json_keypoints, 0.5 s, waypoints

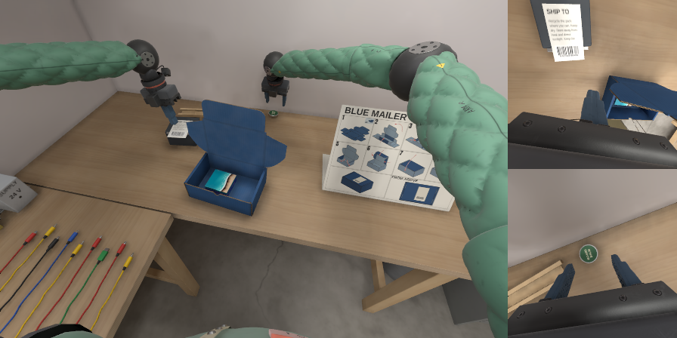R 1064 -65 95, 31 -10 -95, -32 -95 0, 68. L 767 306 194, -5 -17 -98, -31 -93 18, 0. Base. Head 2 48. Camera 146 7 657, 66 2 -75, 3 -100 0
{"right": {"points": [1027.2, -53.0, 208.3, 1078.1, -23.1, 94.9, 1050.2, -106.7, 94.6]}, "left": {"points": [773.7, 326.9, 312.4, 764.0, 296.8, 196.2, 770.2, 315.5, 192.6]}, "base": [0.0, 0.0, 0.000], "head": [0.034, 0.837]}

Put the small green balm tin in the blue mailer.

{"right": {"points": [1043.4, -46.1, 198.1, 1095.6, -16.9, 85.1, 1067.5, -100.4, 84.9]}, "left": {"points": [774.3, 326.4, 312.0, 764.5, 296.4, 195.7, 770.8, 315.3, 192.1]}, "base": [0.0, -0.1, 0.000], "head": [0.036, 0.836]}
